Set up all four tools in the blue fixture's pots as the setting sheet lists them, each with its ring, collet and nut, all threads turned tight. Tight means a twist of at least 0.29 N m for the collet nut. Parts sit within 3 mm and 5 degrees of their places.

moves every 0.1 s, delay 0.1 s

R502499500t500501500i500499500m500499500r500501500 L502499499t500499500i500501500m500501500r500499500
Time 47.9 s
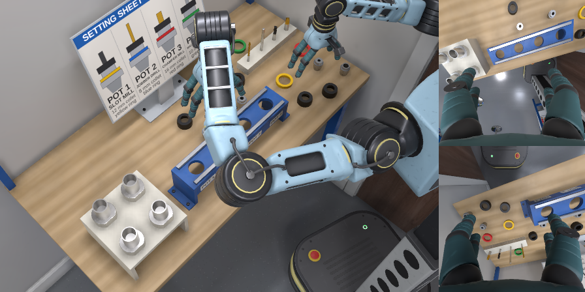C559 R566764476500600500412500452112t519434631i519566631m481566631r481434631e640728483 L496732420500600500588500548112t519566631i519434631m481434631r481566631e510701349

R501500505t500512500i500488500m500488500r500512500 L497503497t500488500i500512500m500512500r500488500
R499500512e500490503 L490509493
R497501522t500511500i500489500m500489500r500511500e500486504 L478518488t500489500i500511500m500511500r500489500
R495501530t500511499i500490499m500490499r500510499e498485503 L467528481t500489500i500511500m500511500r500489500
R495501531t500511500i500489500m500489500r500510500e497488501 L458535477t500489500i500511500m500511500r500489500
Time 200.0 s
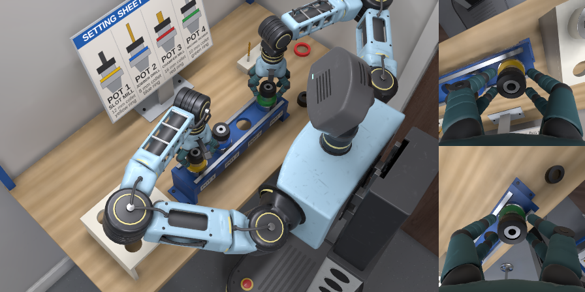C559 R534783466500600500600500503048t519468631i519532631m481532631r481468631e602734501 L483783411500600500414500449048t518532631i519467631m481468631r481532631e455723340

R501500499500479500500 L500499499500479500500
hold
hold
L501500499
hold
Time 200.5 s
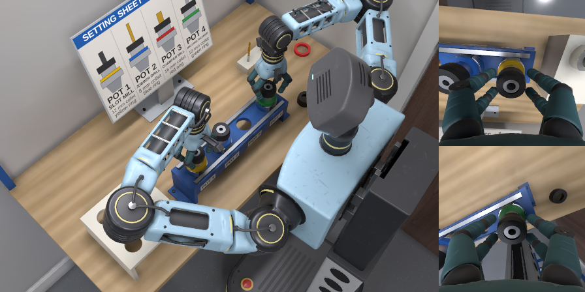C559 R534783466500600499593500536048t519468631i519532631m481532631r481468631e602735501 L483783411500600500436500423048t518532631i519467631m481468631r481532631e455722340

hold
Rt500505500i500495500m500495500r500505500 Lt500495500i500505500m500505500r500495500
hold
Rt500505500i500495500m500495500r500505500 Lt500495500i500505500m500505500
R500499499500501500500t500505500i500495500m500494500r500505500 L500499499500501500500t500494500i500505500m500506500r500495500
Rt500505500i500495500m500494500r500506500 Lt500494500i500505500m500506500r500495500
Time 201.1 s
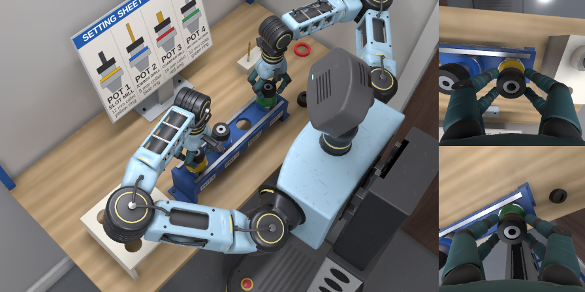C559 R534783466500600499593500536039t519473631i519528631m481528631r481472631e602735501 L483783411500600500436500423038t518527631i519472631m481472631r481528631e455722340

Rt500505500i500495500m500494500r500506500 Lt500494500i500505500m500501500r500495500
R500499499501501500500t499500500i500500499m500499500r500506500 L501500499500501500500t500498499i500503499m500504498r500498499
R500500499501504500500t500504499i500494498m500493498r500506498 L501500499500504500500t500494498i500509498m500511497r500492498
R501500499500516500500t500508497i500487496m500486495r500511496e502496500 L501500500500516500500t500492497i500512496m500515496r500488497
R501500499500531500500t500510497i500484496m500483494r500514495 L501499499500531500500
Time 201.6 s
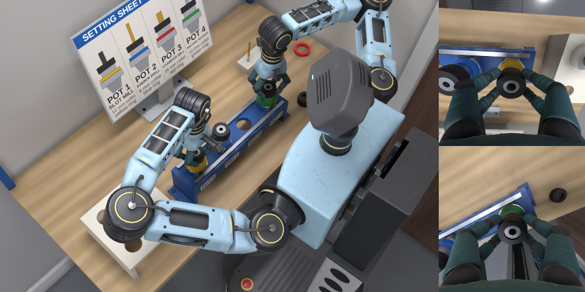C559 R534783466500600500594500533033t519476631i519526631m481525632r481477631e602735501 L483783411500600500434500425031t518522631i519476631m481475631r481525631e455722340

R501499499500548500500t500507498i500488497m500486496r500511497 L501499499501548500500i500510497
R501499499500561500500 L500499499501561500500m500512497
R501499499500569500500t500508498i500487497m500486496r500513496 L501499499500568500500t500492498i500511497m500514496r500488497
R500499499500572500500t500509497i500485496m500484495r500514495e500496500 L501499499500572500500t500491497i500513496m500515495r500486496e498506500
R500499499500573500500t500510497i500484496m500482495r500516495 L501499499500573500500t500490497i500515496m500517495r500485495
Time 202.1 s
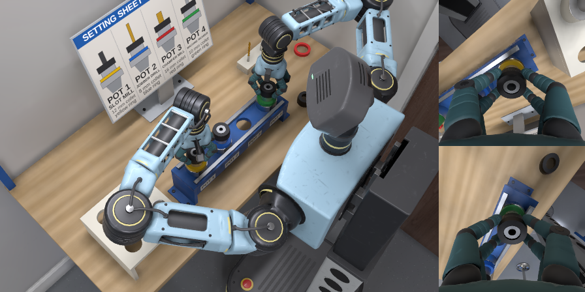C559 R534783466500600500593500462031t519477631i519524631m481524631r481477631e602734501 L483783411500600500401500487029t519522631i519477631m481476631r481524631e455724340

R500499499500574500500i500484495 L501499499500574500500
R501499499500574500500 L501499499500574500500t499490497
R500499499500574500500e500497500 L501499499500574500500i500514496
R500499499500574500500 L501499498500573500500
R500499499500574500500 L501499498500573500500e499505501
